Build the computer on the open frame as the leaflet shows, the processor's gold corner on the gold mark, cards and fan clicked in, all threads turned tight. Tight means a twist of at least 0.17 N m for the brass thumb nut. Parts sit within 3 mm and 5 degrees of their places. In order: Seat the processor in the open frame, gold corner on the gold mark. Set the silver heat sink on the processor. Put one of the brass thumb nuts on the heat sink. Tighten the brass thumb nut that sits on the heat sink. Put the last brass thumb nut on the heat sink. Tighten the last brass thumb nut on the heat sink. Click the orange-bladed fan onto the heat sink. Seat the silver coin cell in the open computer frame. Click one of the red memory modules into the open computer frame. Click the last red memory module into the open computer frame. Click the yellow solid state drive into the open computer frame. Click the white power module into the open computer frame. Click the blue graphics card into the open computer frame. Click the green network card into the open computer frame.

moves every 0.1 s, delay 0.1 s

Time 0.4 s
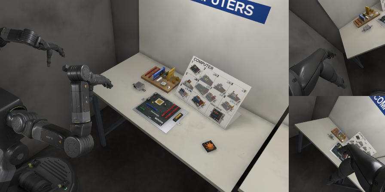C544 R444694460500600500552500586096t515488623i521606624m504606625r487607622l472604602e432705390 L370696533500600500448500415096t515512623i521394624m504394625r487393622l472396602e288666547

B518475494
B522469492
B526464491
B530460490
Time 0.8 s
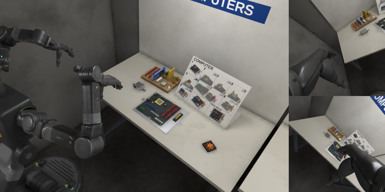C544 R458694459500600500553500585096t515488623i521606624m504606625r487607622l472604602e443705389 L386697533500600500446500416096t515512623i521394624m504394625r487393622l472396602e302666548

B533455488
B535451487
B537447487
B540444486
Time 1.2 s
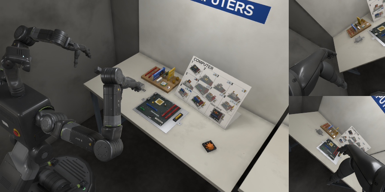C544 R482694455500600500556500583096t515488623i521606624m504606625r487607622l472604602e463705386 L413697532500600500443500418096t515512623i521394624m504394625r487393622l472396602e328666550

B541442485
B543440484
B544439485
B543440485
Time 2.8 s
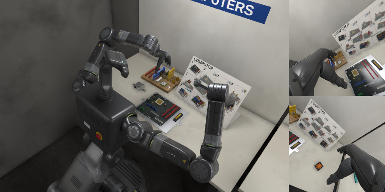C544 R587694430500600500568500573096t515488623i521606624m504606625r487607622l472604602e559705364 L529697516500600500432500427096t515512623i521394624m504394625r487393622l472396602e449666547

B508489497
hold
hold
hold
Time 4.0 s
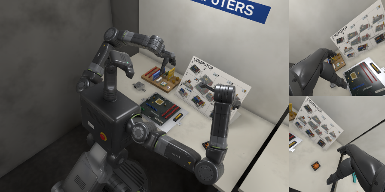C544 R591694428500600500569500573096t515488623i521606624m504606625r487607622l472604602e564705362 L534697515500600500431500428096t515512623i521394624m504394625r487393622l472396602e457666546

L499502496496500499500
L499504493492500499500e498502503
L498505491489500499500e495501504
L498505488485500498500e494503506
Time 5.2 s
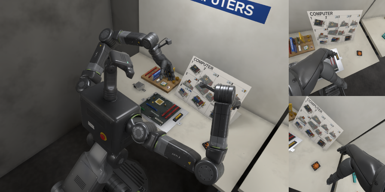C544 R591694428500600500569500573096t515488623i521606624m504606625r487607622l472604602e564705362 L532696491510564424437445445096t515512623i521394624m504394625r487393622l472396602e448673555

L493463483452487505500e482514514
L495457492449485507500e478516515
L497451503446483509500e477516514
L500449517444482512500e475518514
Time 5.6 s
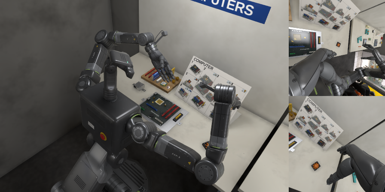C544 R591694428500600500569500573096t515488623i521606624m504606625r487607622l472604602e564705362 L531678484526503403449415484096t515512623i521394624m504394625r487393622l472396602e440678561

L502449530442481514500e475519513
L504454545440481516500e474520512
L505462559439480517500e472519510
L506474571438480519500e472518508
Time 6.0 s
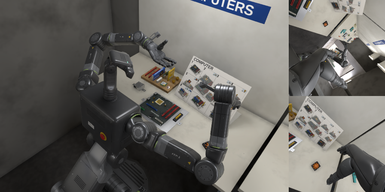C544 R591694428500600500569500573096t515488623i521606624m504606625r487607622l472604602e564705362 L533656500555442440463419545096t515512623i521394624m504394625r487393622l472396602e429686566

L504488581437480521500
L501504586436480521500
L497521587437480521500
L491535582438480521500
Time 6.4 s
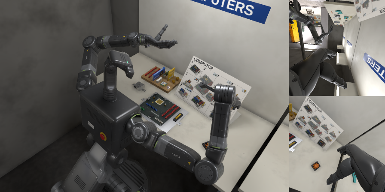C544 R591694428500600500569500573096t515488623i521606624m504606625r487607622l472604602e564705362 L536653536580443518460471587096t515512623i521394624m504394625r487393622l472396602e417693569

L484541575439480520500e473511499
L477538561443479517500e475509499
L471534547448480515500e480503497
L467532536451480514500e481501497
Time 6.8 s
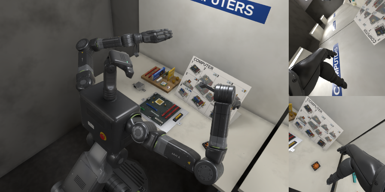C544 R591694428500600500569500573096t515488623i521606624m504606625r487607622l472604602e564705362 L528672566575503567436529571096t515512623i521394624m504394625r487393622l472396602e406698569

L464532525454481512500e482501497
L462535516456481512500e482500495
Re498498499 L461535508460482513500e483499495
L460533501463483513500
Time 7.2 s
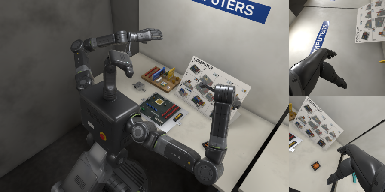C544 R591694428500600500569500573096t515488623i521606624m504606625r487607622l472604602e564705361 L513688576551558563416548524096t515512623i521394624m504394625r487393622l472396602e397699567

L461532496466484513500
L462527492469485512500
L463524488473486512500
L465520487477487512500
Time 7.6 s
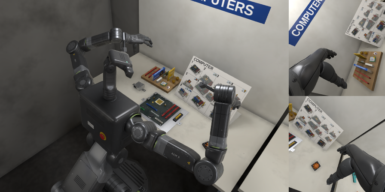C544 R591694428500600500569500573096t515488623i521606624m504606625r487607622l472604602e564705361 L496702572527589536408534484096t515512623i521394624m504394625r487393622l472396602e391699565

L467517486479489512500
L471514487483491510500
L475511488486492509500
L479508490488493508500
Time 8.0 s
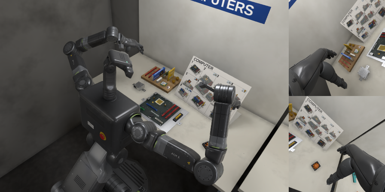C544 R591694428500600500569500573096t515488623i521606624m504606625r487607622l472604602e564705361 L483710565509599512408513463096t515512623i521394624m504394625r487393622l472396602e387700564

L483505492491495506500
L488504494494497504500
L493502496496498503500
hold
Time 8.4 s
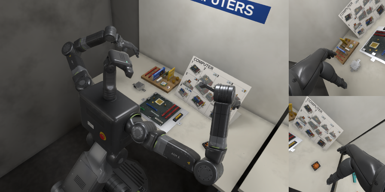C544 R591694428500600500569500573096t515488623i521606624m504606625r487607622l472604602e564705361 L476712562501600501410501456096t515512623i521394624m504394625r487393622l472396602e385700563

L499499500
hold
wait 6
Li499500500m500513500r500505501
Li497500500m500539491r500528499l501515506
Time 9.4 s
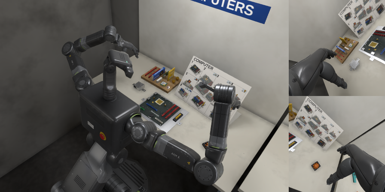C544 R591694428500600500569500573096t515488623i521606624m504606625r487607622l472604602e564705361 L476712561500600500411500455096t515512623i521394624m504394625r487393622l472396602e385700563

Li495500500m501556468r501560477l505546502
Li495500500m502544454r502557452l507562477
Lm502520462r505530449l506545454
Lr502506470l504516459
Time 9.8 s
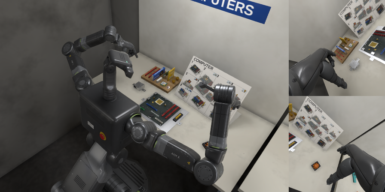C544 R591694428500600500569500573096t515488623i521606624m504606625r487607622l472604602e564705361 L476712561500600500411500455074t515512623i516395624m505452594r489454597l475445602e385700563

Lm500501494r500500490l501500482
Ll500498495
Lr500500499l500499497
L505501501500499500500t500495502i500511502r500500499
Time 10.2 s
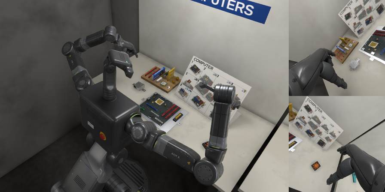C544 R591694428500600500569500573096t515488623i521606624m504606625r487607622l472604602e564705361 L476712561500600500411500455072t515512623i515395624m506456575r490460567l478461562e385700563

L517505503500498500500t500490501i500516500
L531511504500496500500t500489501i500515496
L542517506501494499500t500489500i500512489
L547521507501492499500t500490495i501510484
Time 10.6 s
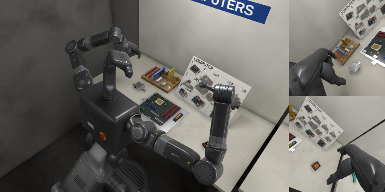C544 R591694428500600500569500573096t515488623i521606624m504606625r487607622l472604602e564705361 L484715563500600500413500452052t515501624i515413622m506457575r490460566l478461560e390699565

L549521507501491499500t500489488i500504493
L549522507501490499500t500489485i500502496
L548522506501490499500t501488496i501508497m500500498r500500499l501500499
L548522506501490499500t499503502i500501498m501500500r499500500l501500500e547499503
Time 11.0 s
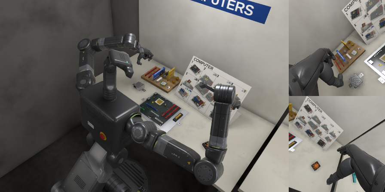C544 R591694428500600500569500573096t515488623i521606624m504606625r487607622l472604602e564705361 L505724566501600501419501441032t516486612i515421610m506457575r490460566l478461560e408698570

L548522506501491499500t500500495i500499498e547498500
L547521507501491498500m500500501
L547522507501491498500i500499499
L541523506501492499500r501500500
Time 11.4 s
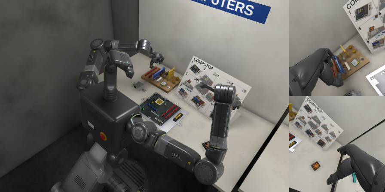C544 R591694428500600500569500573096t515488623i521606624m504606625r487607622l472604602e564705362 L525734568502600502428502431030t516485608i516422608m506457575r489460566l479461560e427698570

L533522505501494499500
L521517503501496499500
L509508502
hold
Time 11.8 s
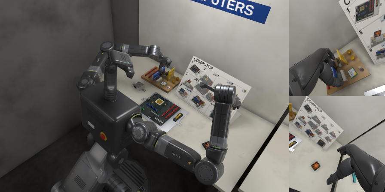C544 R591694428500600500569500573096t515488623i521606624m504606625r487607622l472604602e564705362 L537742570502600503433503426030t516484607i516422608m506457575r490460566l479461560e442702568

L498499500
hold
hold
hold
L498498500
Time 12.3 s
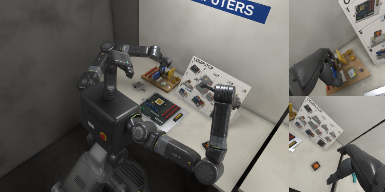C544 R591694428500600500569500573096t515488623i521606624m504606625r487607622l472604602e564705362 L538742570502600503433503426030t516484607i516422608m506457575r490460566l479461560e442703568

hold
hold
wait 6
L498484496500506500500t499502502i499498502
L498476493500512500500t499503503i499498503
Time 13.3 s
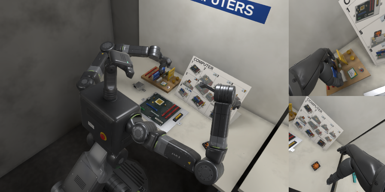C544 R591694428500600500569500573096t515488623i521606624m504606625r487607622l472604602e564705362 L537742570502600503433504426030t516484607i516422608m506457575r490460566l479461560e442702568

L498495491500519499500
L497529493499521500500t500501501e486517506
L497547496499518500500e487524506
L498548499500513500500e491524504
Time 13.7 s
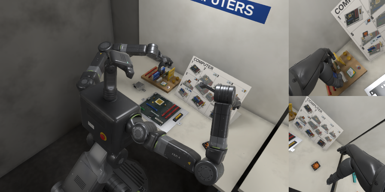C544 R591694428500600500569500573096t515488623i521606624m504606625r487607622l472604602e564705362 L537742567503600502418503443034t515487610i515420611m506457575r490460566l479461560e438704569

L499541499500507499500e496522502
L499533499e498517501
L499519499
hold
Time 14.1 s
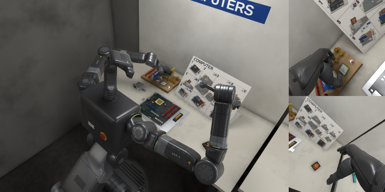C544 R591694428500600500569500573096t515488623i521606624m504606625r487607622l472604602e564705362 L537760566503600502412503453034t515487610i515420611m506457575r490460566l479461560e436713570

hold
hold
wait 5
L498500500
L498502500
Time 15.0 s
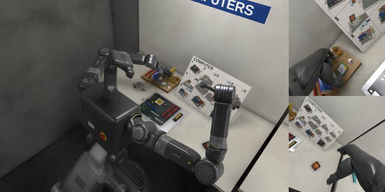C544 R591694428500600500569500573096t515488623i521606624m504606625r487607622l472604602e564705362 L537761566503600502412504453034t515487610i515420611m506457575r490460566l479461560e436714570

L498504500
L499505500
L499505500
L499504500
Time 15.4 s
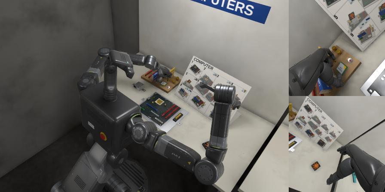C544 R591694428500600500569500573096t515488623i521606624m504606625r487607622l472604602e564705362 L537764566503600501412504453034t515487610i515420611m506457575r490460566l479461560e436714570

L499504500
L498504500
L498505500500500501500
L498505500
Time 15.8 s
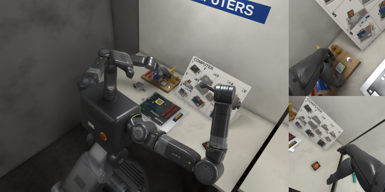C544 R591694428500600500569500573096t515488623i521606624m504606625r487607622l472604602e564705362 L537766566503600502412504453034t515487610i515420611m506457575r490460566l479461560e436716570

L499504499
L499504500
L499504500
L499503500
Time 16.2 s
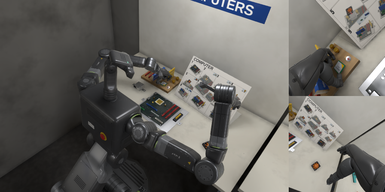C544 R591694428500600500569500573096t515488623i521606624m504606625r487607622l472604602e564705362 L537768566502600501412503453034t515487610i515420611m506457575r490460566l479461560e436717570

L499502500
L499502500
L498502500
L498502500
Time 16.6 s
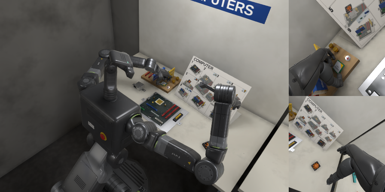C544 R591694428500600500569500573096t515488623i521606624m504606625r487607622l472604602e564705362 L537770566502600502412503453034t515487610i515420611m506457575r490460566l479461560e436718570

L498502500
L499503500
L499503500
L499502500
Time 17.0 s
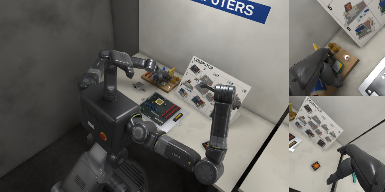C544 R591694428500600500569500573096t515488623i521606624m504606625r487607622l472604602e564705362 L537771566502600502412503453034t515487610i515420611m506457575r490460566l479461560e436718570

L499502500
L499502500
L499502500
L499502500
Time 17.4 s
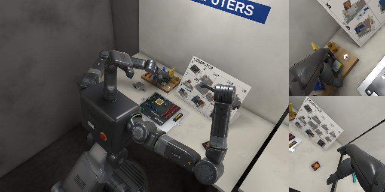C544 R591694428500600500569500573096t515488623i521606624m504606625r487607622l472604602e564705362 L537772566502600501412503453034t515487610i515420611m506457575r490460566l479461560e436719570

L499502500
L499499500
hold
hold
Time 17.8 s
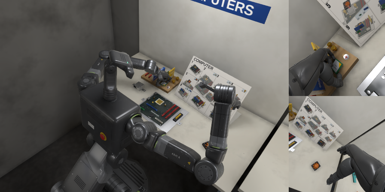C544 R591694428500600500569500573096t515488623i521606624m504606625r487607622l472604602e564705362 L537772566502600501412503453034t515487610i515420611m506457575r490460566l479461560e436719570

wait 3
L498498500
L498496500t501497497i501503497
Lt501495497i501505497
Lt501495498
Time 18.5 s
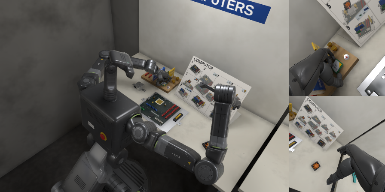C544 R591694428500600500569500573096t515488623i521606624m504606625r487607622l472604602e564705362 L537772566502600502412503453031t516485608i516422609m506457575r490460566l479461560e436719570

Lt501496499i501504500
Lt501495499i501505500
Li500505500
Lt499500500i500501500
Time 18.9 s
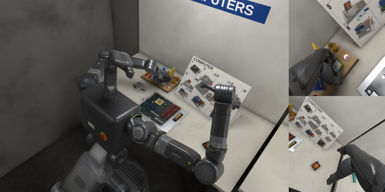C544 R591694428500600500569500573096t515488623i521606624m504606625r487607622l472604602e564705362 L537772566502600502412503453024t517480607i517426608m506457575r490460566l479461560e436719570

Lt499498499i500503498m500500498r500500498l500500499
Lt500497499m500500497r500500497l500500497
Lt501496499i501504499m500500497
Lt501496499i501504499m500500497r500500497l501500497
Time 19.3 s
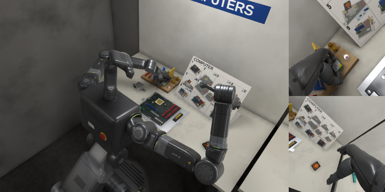C544 R591694428500600500569500573096t515488623i521606624m504606625r487607622l472604602e564705362 L537772566502600502412503453023t516480606i517427607m506456572r491460564l479461558e436719570

Lt501495499i501505499m500500497r500500497
Lm500500497l501499498
Lm500500497r500500497l500500498
L499497500
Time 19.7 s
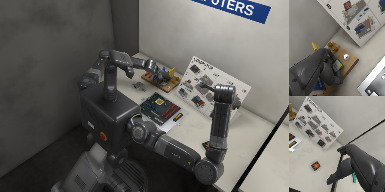C544 R591694428500600500569500573096t515488623i521606624m504606625r487607622l472604602e564705362 L537772566502600502412503453023t516479606i517427608m506456568r491460561l479460555e436719570

L499493500m500500497r499500497l500500498
L499488500
L499484500m500500497r500499498l500499498
L498487500
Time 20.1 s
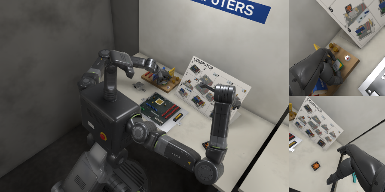C544 R591694428500600500569500573096t515488623i521606624m504606625r487607622l472604602e564705362 L537769566502600502412503453022t517479606i517427608m506456565r490460558l479460552e436718570

L499492500
Lm500499499r499498499l500499499
L499499500
hold
hold
